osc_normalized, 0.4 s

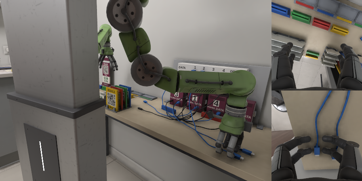R 212 -466 5, -1 -1 -100, 95 -30 0, 26, tips 18 -21 130, 18 21 131, -18 21 130, -18 -21 131. L 559 341 208, 2 1 -100, 1 -100 -1, 126, tips 18 74 147, 18 -74 147, -18 -74 147, -18 74 147. Base. Camera -404 -408 367, 85 45 -26, 47 -88 2

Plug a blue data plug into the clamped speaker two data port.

[-0.003, 0.000, -0.046, 0.000, 0.000, 0.000, 0.58, 0.000, 0.000, 0.000, 0.000, 0.000, 0.000, 0.000, 0.000, 0.000, 0.000, 0.000, 0.000, 0.000, 0.000, 0.000, 0.000, 0.000, 0.000, -1.00, 0.000, 0.000, 0.000, 0.000, 0.000, 0.000, 0.000, 0.000, 0.000, 0.000, 0.000, 0.000, 0.000, 0.000, 0.000]
